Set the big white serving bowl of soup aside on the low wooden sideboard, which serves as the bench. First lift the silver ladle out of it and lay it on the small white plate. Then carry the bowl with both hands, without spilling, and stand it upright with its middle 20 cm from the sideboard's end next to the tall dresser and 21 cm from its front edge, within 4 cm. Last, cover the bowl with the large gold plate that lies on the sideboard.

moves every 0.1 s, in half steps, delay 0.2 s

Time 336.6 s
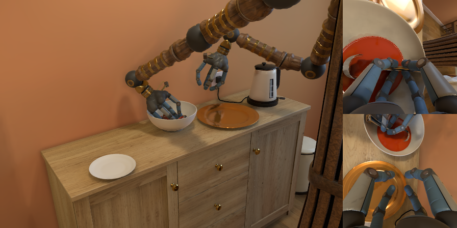C523 R540634662457590495506509599046t500467679i533500679m500533679r467500679e661604626 L500662621570571494572431507019t500519679i519500679m499480680r481500679e526557575

Li494500499
Lt500498499i497500498m501502499r504500498
Lt500495498i494500496m501507497r509500496
Lt500493497i491500494m501511495r513500494
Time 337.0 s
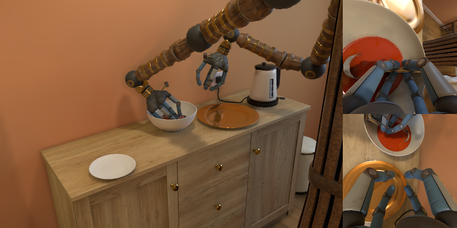C523 R540634662457590495506509599046t500467679i533500679m500533679r467500679e661604626 L500662621570571494572431507021t500520679i513500680m499479679r482500679e526557575

Lt500494497
Li493499496m500507497
Lt500499500i498500499m500501500r501500500
Lt500502501i500501500m499498501r499500501
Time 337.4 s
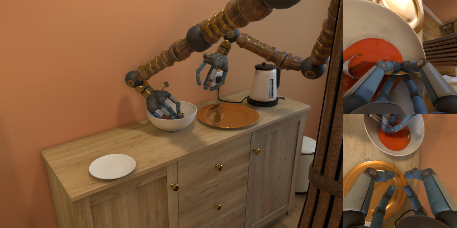C523 R540634662457590495506509599046t500467679i533500679m500533679r467500679e661604626 L500662621570571494572431507009t500515677i508500676m500486676r490500676e526557576

Lt500500503i501501503m499498503r499500503
Lt500498502r500500503
Lt500497501i499501502m499501502r502500502
Lt500494500i496501500m500504500r505500500
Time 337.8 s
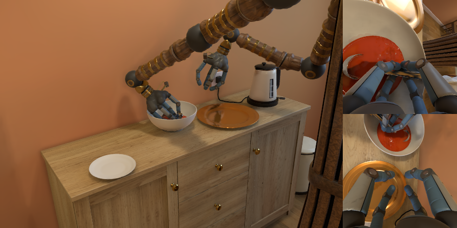C523 R540634662457590495506509599046t500467679i533500679m500533679r467500679e661604626 L500662621570571494572431507011t500516678i509500677m500485677r489500677e526557575

Lt500494499m500505500r501500499
Lt500493499i497501499m500506500
Lt500493498m500507499
Lm500509498
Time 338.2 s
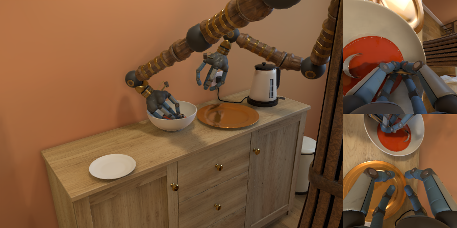C523 R540634662457590495506509599046t500467679i533500679m500533679r467500679e661604626 L500662621570571494572431507008t500513681i509500680m500485680r489499680e526557576

Lt500494496i493501496m501508495r507501497
Li492502496
Lt500493496i491502495m500508495r509500496
Lt500491495i488502493m499511494r512500494
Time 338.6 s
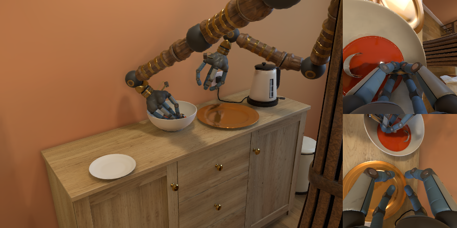C523 R540634662457590495506509599046t500467679i533500679m500533679r467500679e661604626 L500662621570571494572431507003t500511681i509498680m500488681r488500680e526557575

Lt500490494i487502492m499511493r512500493
Li487502493
hold
L502496494
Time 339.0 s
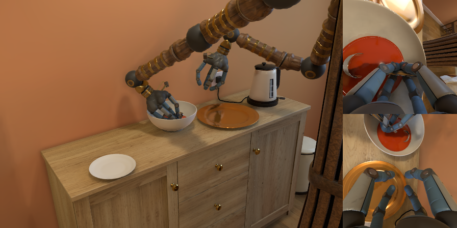C523 R540634662457590495506509599046t500467679i533500679m500533679r467500679e661604626 L500662621570571494572431507001t500510680i507497679m502490679r490500679e526557575

L502494494
Lt500495498i495503497m498504498r505500497
Li495504497m497503498
L502498497t500495497i496504497
